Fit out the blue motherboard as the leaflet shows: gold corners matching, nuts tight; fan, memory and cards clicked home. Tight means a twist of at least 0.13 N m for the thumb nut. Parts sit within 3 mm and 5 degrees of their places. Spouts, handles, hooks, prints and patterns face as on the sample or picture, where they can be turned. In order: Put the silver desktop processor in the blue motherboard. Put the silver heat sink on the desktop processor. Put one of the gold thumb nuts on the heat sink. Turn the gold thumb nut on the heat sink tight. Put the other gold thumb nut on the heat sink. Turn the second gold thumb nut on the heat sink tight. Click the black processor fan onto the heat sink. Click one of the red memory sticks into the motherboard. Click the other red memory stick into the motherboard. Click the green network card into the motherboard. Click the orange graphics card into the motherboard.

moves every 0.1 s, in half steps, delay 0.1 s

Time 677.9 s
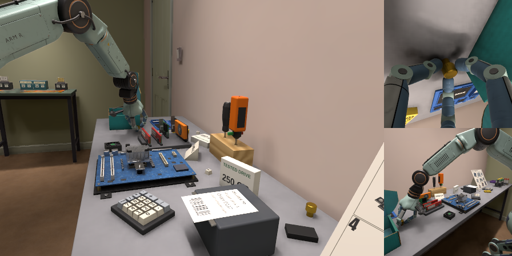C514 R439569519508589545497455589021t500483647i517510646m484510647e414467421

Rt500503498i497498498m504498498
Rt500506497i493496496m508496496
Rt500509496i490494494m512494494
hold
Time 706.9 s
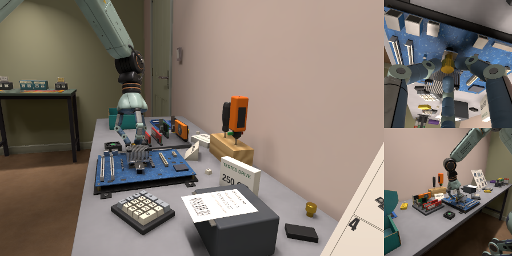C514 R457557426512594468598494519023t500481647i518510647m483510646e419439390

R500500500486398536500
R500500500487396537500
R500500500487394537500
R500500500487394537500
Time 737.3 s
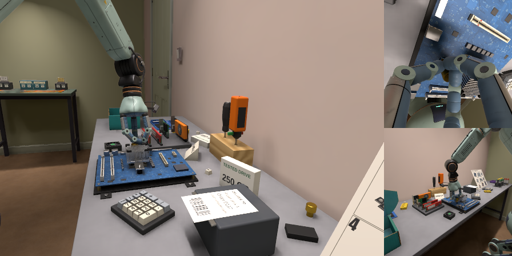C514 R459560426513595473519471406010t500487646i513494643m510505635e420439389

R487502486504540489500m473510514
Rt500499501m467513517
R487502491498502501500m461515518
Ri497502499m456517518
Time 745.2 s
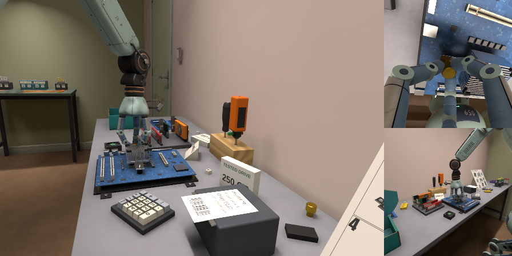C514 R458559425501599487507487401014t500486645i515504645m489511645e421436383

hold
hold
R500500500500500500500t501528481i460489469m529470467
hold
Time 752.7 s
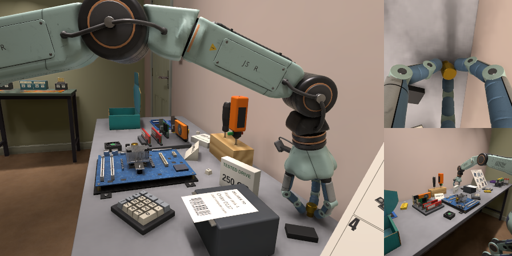C514 R568569361524597508596478480020t500482647i516509647m484509647e470486352

Rt500508497i490494495m509494495
Rt500509496i489494494m511494494
Ri490494495m510494495
hold
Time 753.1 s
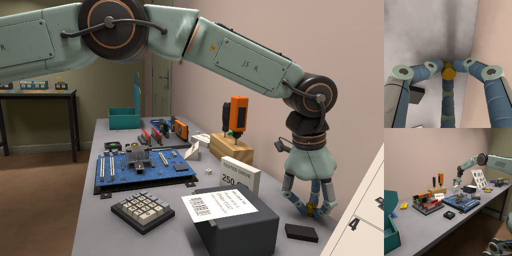C514 R568569361524597508596478480017t500484646i514508646m486508646e470486352

hold
R499492498
R497482499
R493472499
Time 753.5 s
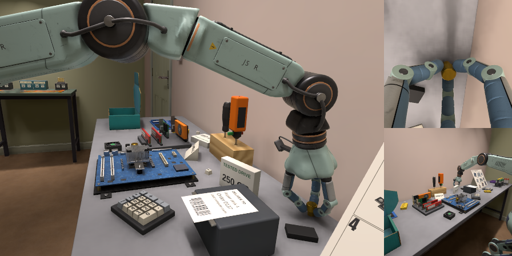C514 R568569361524597508596478480016t500484646i514508646m486508646e470486352

R490466498
R491460495
R491464495
R495478498
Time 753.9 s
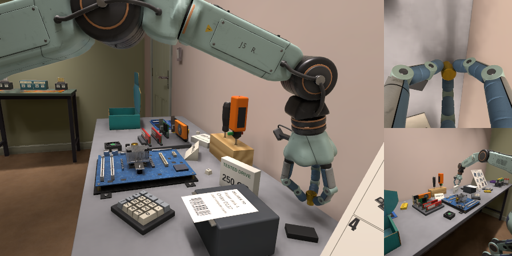C514 R566561360524597508596478480016t500484646i514508646m486508646e468480352

R498492501
hold
hold
R487486504498492501500
R468470511496482502500
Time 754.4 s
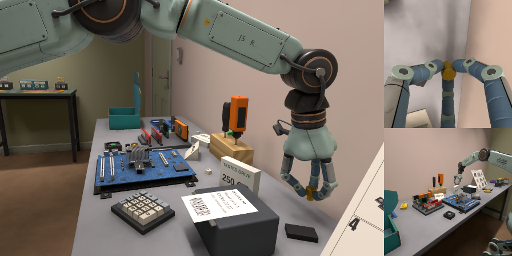C514 R566559360524597508596478480016t500484646i514508646m486508646e467478352

R443458521495468503500
R425454528491456504500
R411452532491448504500
R408456534492444506500
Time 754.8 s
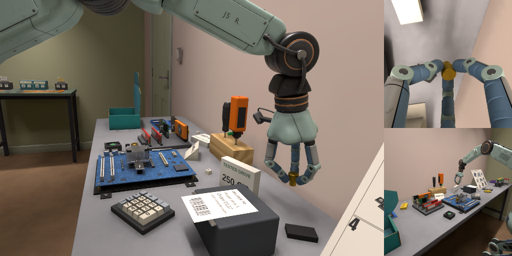C514 R555551364521598508598479503016t500484646i514508646m486508646e460463354

R404456536491440509500
R403462534491436509500
R401468535495434507500
R400476536495434507500
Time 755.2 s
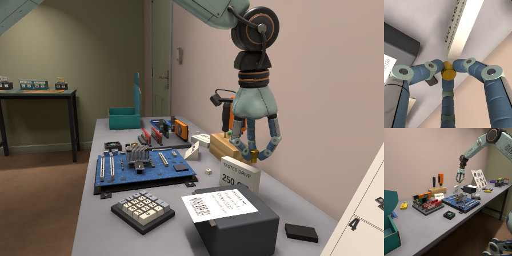C514 R534542372513599509587485546016t500484646i514508646m486508646e447447357

R396484538496432506500
R398492537497432508500i492494496m510495495
R399502539499434507500
R400510538501434506500
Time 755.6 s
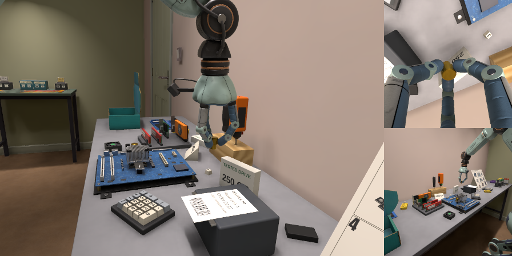C514 R515539378506599510560489579016t500484646i514508646m486508646e434436359

R400518536502436508500
R401524535502438508500
R402530537504438507500
R404534536505442506500
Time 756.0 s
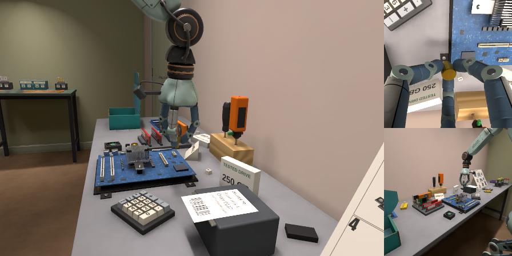C514 R490543387495599510512490599016t500484646i515508646m486509646e425431360

R411536532506450504500
R424538526506458504500
R452540517504472503500
R479538508502486504500
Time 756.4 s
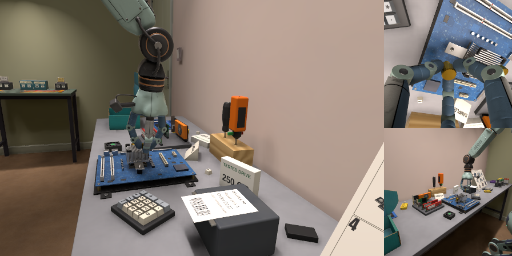C514 R473550394490599511477487597016t500484646i515508646m486509646e421429362

R495524503501496502500
hold
hold
hold
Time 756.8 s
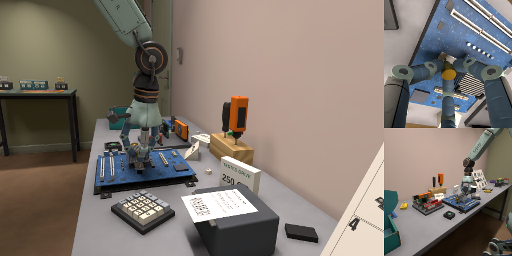C514 R468556395487599510468486594016t500484646i515508646m486509646e423431364

R501502497
R500506496
R501504497
hold
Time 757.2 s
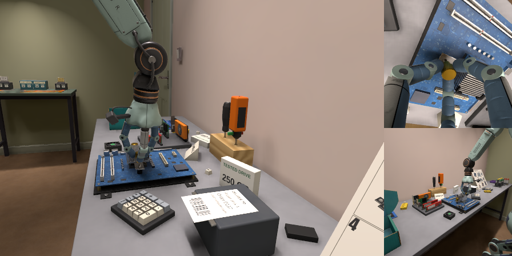C514 R468557395487599511468486594016t500484646i515508646m486509646e424431364

hold
hold
R500502500502502499500
R500504500
R499508498i491495496
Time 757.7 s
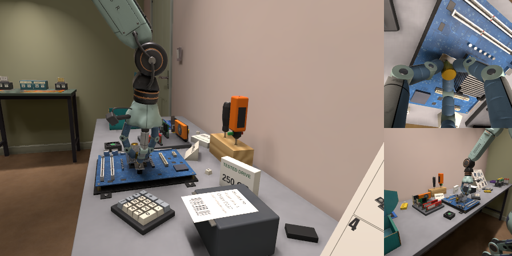C514 R468557395487599511468486594016t500484646i515508646m486509646e424431364

R500510500
R500512500
R500512500
R500508500
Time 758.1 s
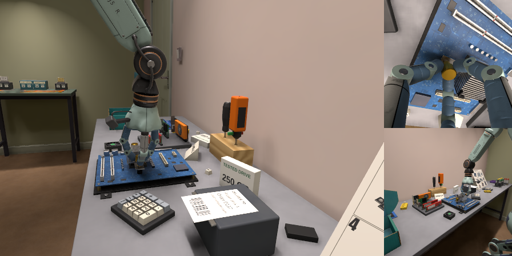C514 R468559395488599511469485594016t500484646i515508646m486509646e425432364

R500500500
hold
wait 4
R499498498509500500500
R499496498515502499500t500509495i488494494m511492494
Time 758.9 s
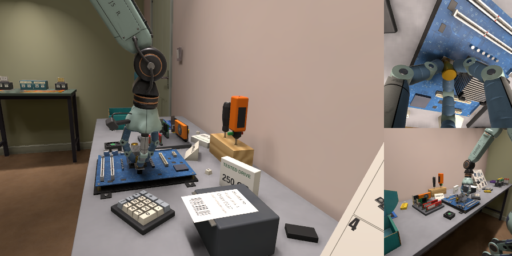C514 R468560395488599511469485594016t500484646i514508646m486509646e425432364

R498496496518512500500t500510495i488494494
R498494496516524506500m512492493
R498492496514542511500m513493493
R499492498511560517500i489493494
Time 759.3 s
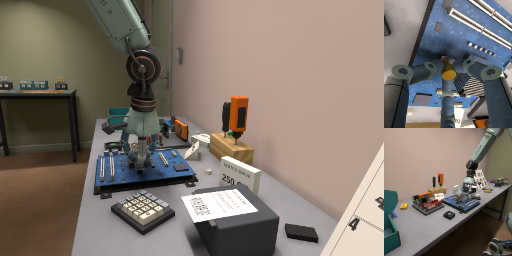C514 R468559395488597522474475594016t500484646i514508646m485508646e425431362

R499492498501580524500
R499494498493598530500
R500494500488606535500
R500496500487608537500
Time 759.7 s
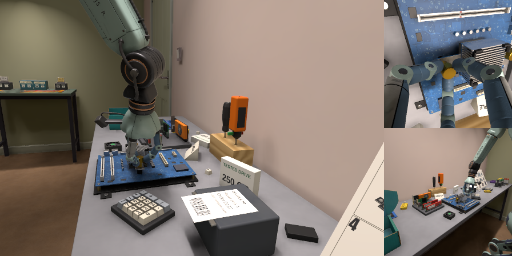C514 R468559395489594532536474589017t500484646i515507646m485508646e425431360

R500496500485608538500i487495493
R499496498486606536500
R499498498486608536500i485497493
R499498498487608537500
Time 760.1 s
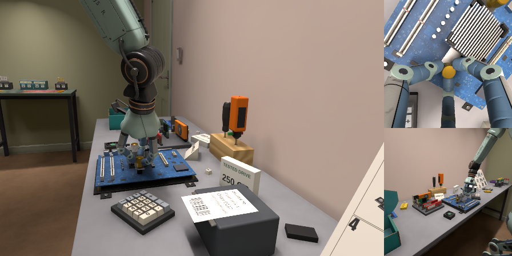C514 R468559395489594532594499535016t500484646i516506646m486509646e425431360

R500498500485610538500
R500498500485608538500
R500498500487606537500i485498493m511490494
R499500498487608537500
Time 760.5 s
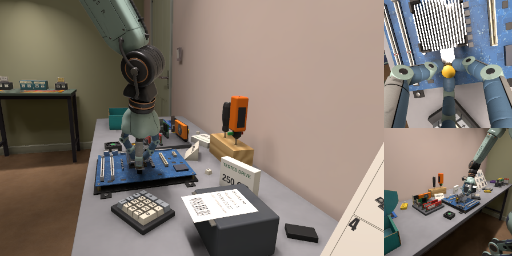C514 R468558395489594531587525458016t500484646i515507646m487510646e425431360

R499500498486606536500
R499500498484608537500
R497502499484608537500
R497502499487608537500
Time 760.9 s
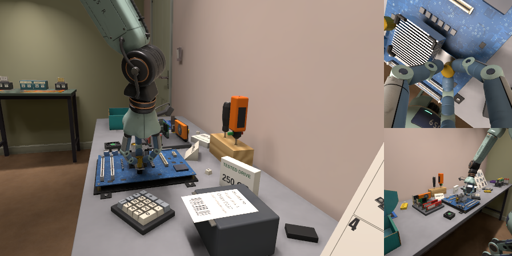C514 R469558395489594532521534408016t500484646i514507645m486508646e425431360

R497502499487608537500i488499495m513491492
R497504499485608538500
R496504500485606538500
R496504500485608538500
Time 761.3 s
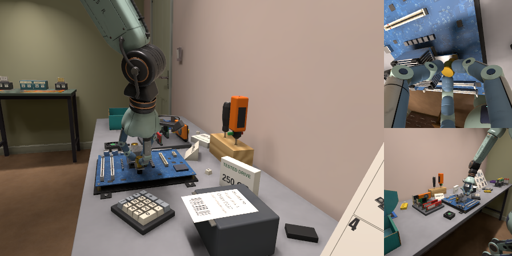C514 R469558395489594532441520422015t500485645i513507645m485508647e425431360

R496504500485608538500
R496504500486600536500
R496506500491564522500i488496495m513494493
hold
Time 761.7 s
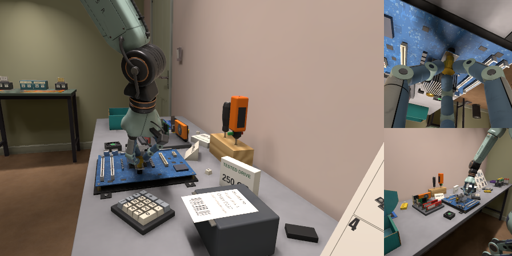C514 R469557394489594533401492487014t500486645i513509645m487506645e425430359

Rt500504498i493497497m507498497
Rt500503499i496498498m505500498
Rt500502499m504500499
R496506502498500501500t500501500i498499500m501500500
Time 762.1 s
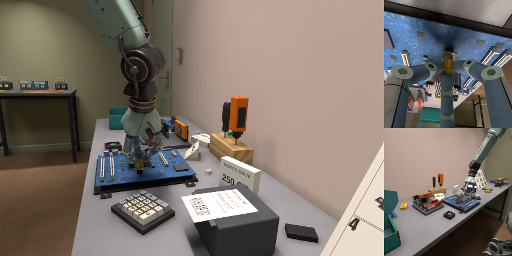C514 R469557394489594533401489497014t500485645i513509646m487505644e424430359

R496506500499492498500t500499500i500501500m499501500
R496500497505456487500t500499500i501501500m498501501
R498494496511416472500m499502501
R499494498515398466500
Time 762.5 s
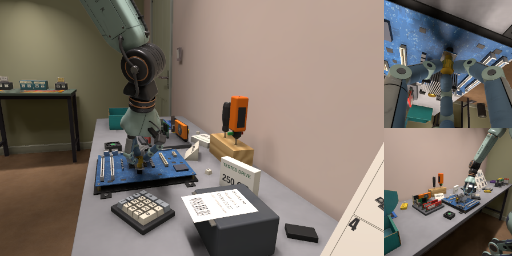C514 R468557394488594532403496476017t500482646i514510646m486505644e424430359

R499498498516394463500
R500500500514394464500t500501499
R500500500514396464500
R500500500514396464500i501500500m499500500
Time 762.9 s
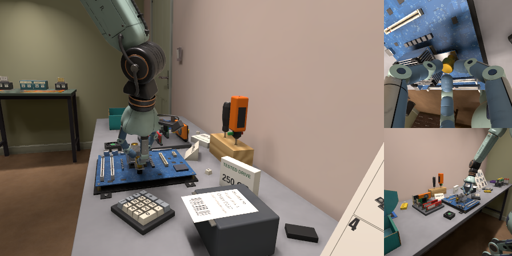C514 R468556394488594532451523416017t500483645i514510646m486506645e424430359

R500500500516394463500t500498501i502500500m498502501
R500500500516396463500t500497502i503500501m497503502
R500500500514396464500
R500500500514394464500t500498501m498502501
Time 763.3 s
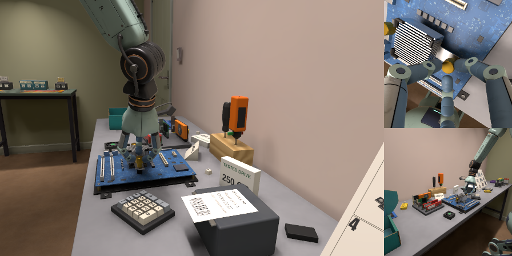C514 R468557394488594533531535411021t500481646i516510646m484508646e424430359

R500500500514394464500
R500500500514396464500t500499500m499501500
R500500500514396464500
R500502500514396464500
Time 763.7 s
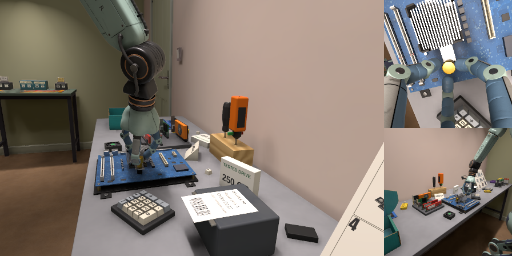C514 R468556394488594532591523464024t500480647i517510647m483510646e424430359

R500502500514394464500
R500500500514394464500
R500500500514394464500
R500500500515396466500
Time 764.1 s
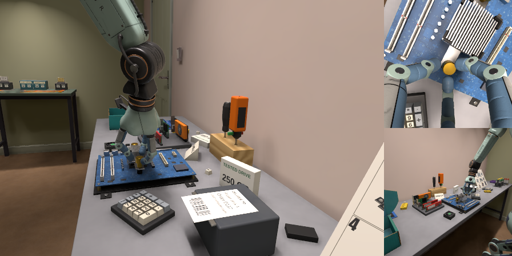C514 R468557394489594532591497542024t500480647i517510647m482510646e424430359

R500500500515396466500
R500500500514394464500
R500500500514396464500
R500500500514396464500
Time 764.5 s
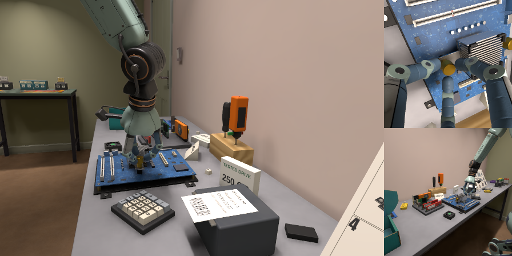C514 R468557394488594532531473591024t500480647i517510647m482510646e424430359

R500500500514396464500
R500502500516394463500
R498506501516394463500
R499510503514394464500
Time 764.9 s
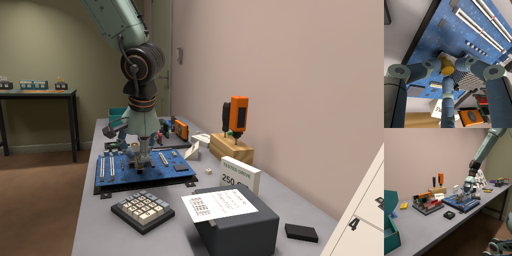C514 R468557394488594533451466580024t500480647i517510647m482510646e424430359

R498512505513404467500
R500508504507438479500
R500504500503478492500
hold
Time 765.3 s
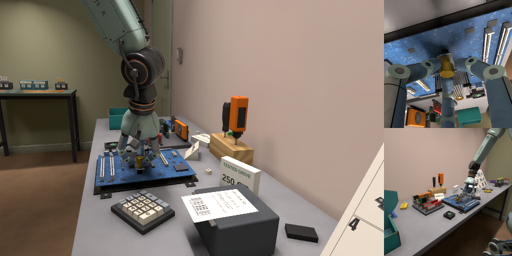C514 R468559395488594532411476538024t500480647i517510647m482510646e425431360

hold
R498500501494542514500t500505500i497498500m504498500
R498500501489582528500t500505498i494496497m506497497
R500500500487596533500t500512494i485491491m515492492
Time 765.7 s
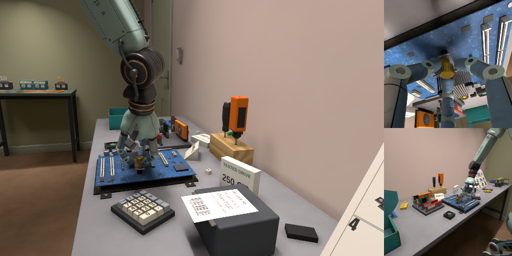C514 R468559395488594532422471556021t500481647i516509647m484510647e425431360

R500500500487598533500t500519490i478487485m522487485
R500498500487598533500t500519490i478487485m523485484
R499498498487596533500i478488485
R499498498488596535500
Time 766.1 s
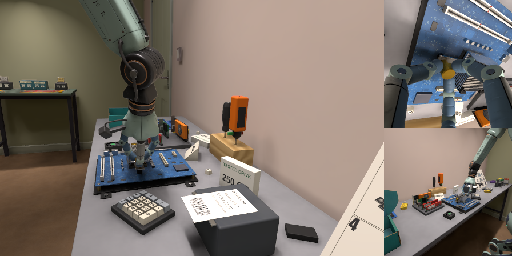C514 R468559395489594532488467593016t500484645i514507645m487510645e425431360

R499498498488600535500i476488484m520484486
R497498499488598535500m519484487
R497498499488598535500i474489483m517483488
R497498499488598535500
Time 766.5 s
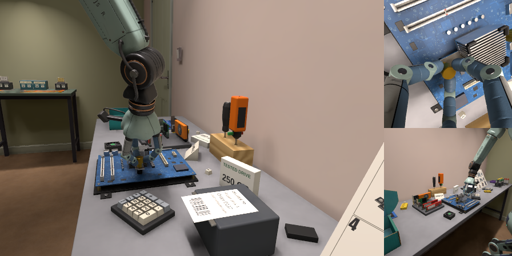C514 R468559395489594532560481577015t500484645i515506646m488510643e425431360

R497498499486600536500i473490482m516483489
R496498497488596535500
R497500499488598535500
R497500499488598535500i472491481m515482489
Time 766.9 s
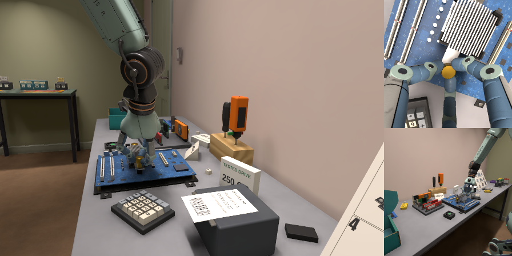C514 R468559395489594532599506516015t500484645i515505646m489510643e425431360

R497500499488598535500
R497500499489598537500i472493481m514481490
R497500499488596535500
R495500498488598535500
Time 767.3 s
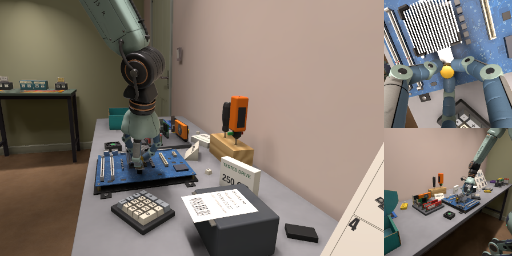C514 R469559395489594532579528445015t500483646i514505645m488509643e425431360

R495500498488598535500t501519489i474494485
R495500498489600537500
R493500499488598535500t501520488i477493487m519486487
R493500499488598535500t501519488i479492488m521486486
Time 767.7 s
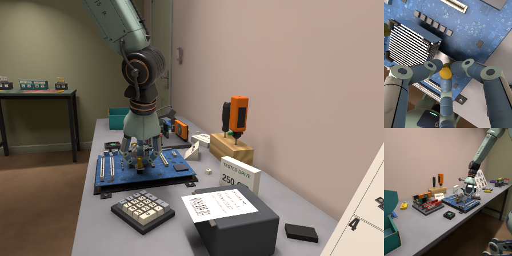C514 R469559395489594532514533407015t500483646i510507643m483506646e425431360

R491500500489598537500
R491500500489598537500i480492489m523487485
R492500502489598537500
R493500504488598535500t500518490m525487484
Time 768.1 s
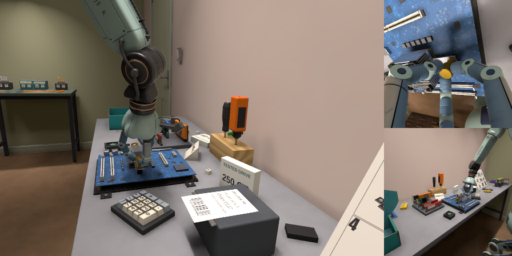C514 R469559394489594532441520422015t500484645i511507643m483506646e425431360

R493500504488598535500
R493500504489598537500
R495502503490590534500m525486482
R496502502494556521500
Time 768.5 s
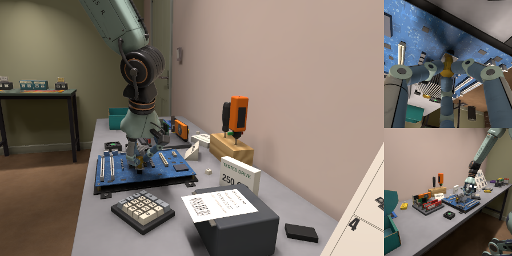C514 R468559394489594532402495482015t500485644i511507644m483507646e425431360

Rt500516492i478491487
R496504502499504503500
Ri478491486m524488484
R497504504
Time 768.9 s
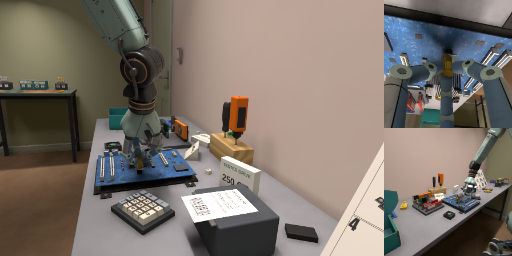C514 R468558394489594532401489500014t500485644i511507644m484506646e425431360

R497504504501498502500
hold
Ri478490486m525489484
Rt500512494i483492490m520491488
R496502502t500504498i494497497m507497497
